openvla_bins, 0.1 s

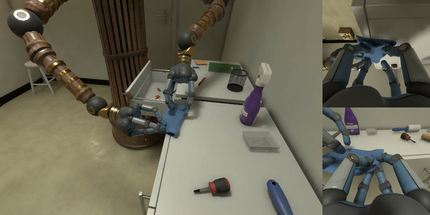R 0 86 600, 94 32 -14, -34 94 -10, 1, tips 0 -21 177, 20 -7 179, 2 0 179, -10 -1 181. L 72 -4 662, -13 99 -2, 82 12 56, 50, tips 0 35 179, 35 0 179, 0 -35 179, -35 0 179. Camera 1223, -1 -81 -59

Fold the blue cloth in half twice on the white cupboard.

128 128 128 128 128 128 0 128 128 128 128 128 128 128 128 128 128 128 128 128 128 128 128 128 128 72 128 128 128 128 128 128 128 128 128 128 128 128
